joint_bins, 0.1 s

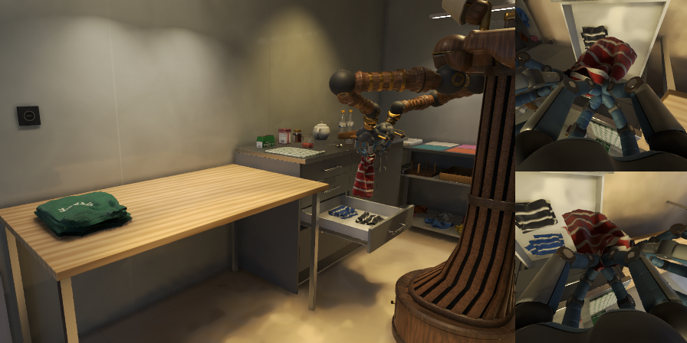R joints 53 79 -108 135 55 -60 44, 534 -44 965, 26 41 -87, 64 61 48, 8, tips 0 -15 173, 13 -2 173, 0 12 172, -12 -3 171. L joints 49 90 -113 135 54 -50 53, 534 51 965, 27 -40 -88, -64 61 -47, 3, tips 0 14 174, 11 1 172, -3 -9 171, -10 2 171. Torso joints 380. Base. Camera -414 1932 1319, 67 -71 -22, -73 -69 0

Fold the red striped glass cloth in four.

128 128 128 128 128 128 128 0 128 128 128 128 128 128 128 128 128 128 128 128 128 128 128 128 128 128 128 0 128 128 128 128 128 128 128 128 128 128 128 128 122 128 128 128
